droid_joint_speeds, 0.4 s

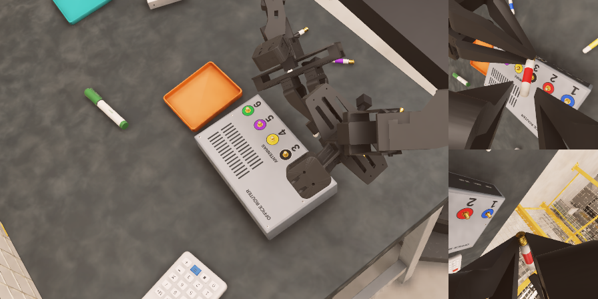R joints 39 27 93 77 32 -67, 452 -20 141, 20 82 -53, -78 46 42, 8. L joints 40 36 63 30 56 36, 477 13 166, 9 -61 -79, -11 78 -61, 22. Camera 708 358 916, -11 -48 -87, -83 53 -18

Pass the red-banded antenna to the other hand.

[0.00, 0.00, 0.00, 0.00, 0.00, 0.00, 0.94, 0.02, 0.06, -0.05, 0.00, -0.02, 0.01, 0.67]
